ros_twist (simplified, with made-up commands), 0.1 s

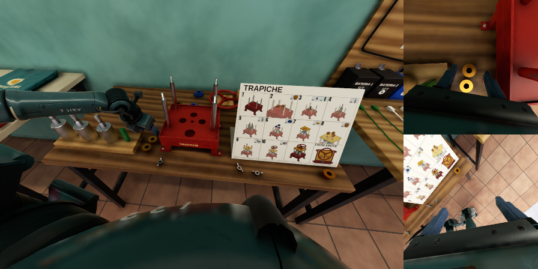R 333 -342 345, 23 -8 -97, -34 -94 0, 110. L 443 383 80, 35 0 -94, -1 -100 0, 62. Base. Head 19 47. Camera 104 26 532, 64 23 -74, 33 -94 0

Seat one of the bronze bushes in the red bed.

right_twist: {linear: {x: 0.000, y: 0.000, z: 0.000}, angular: {x: 0.00, y: 0.00, z: 0.00}}
right_gripper: {position: 0.110}
left_twist: {linear: {x: -0.001, y: -0.001, z: -0.072}, angular: {x: 0.00, y: 0.00, z: 0.00}}
left_gripper: {position: 0.062}
cmd_vel: {linear: {x: 0.000, y: 0.000}, angular: {z: 0.00}}
head: {pan: 0.00, tilt: 0.00}
